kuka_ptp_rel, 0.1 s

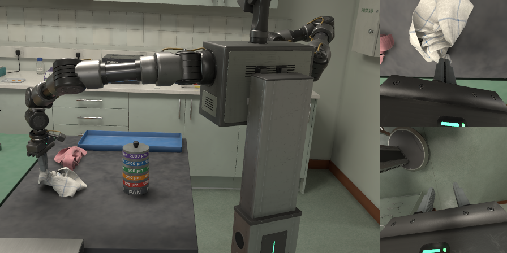R joints 118 46 -117 134 -72 9 100, 399 -300 291, 0 0 -100, 96 -26 0, 44. L joints 74 81 -106 67 -55 14 -47, 359 719 95, 9 -7 -99, -79 60 -11, 2. Torso joints 897. Base. Camera -1166 774 743, 87 -38 -30, -39 -92 5

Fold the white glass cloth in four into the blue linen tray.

L: PTP_REL {A1 2.65, A2 1.01, A3 2.10, A4 3.57, A5 -4.33, A6 -2.82, A7 2.13}
L: GRIP(0.0)
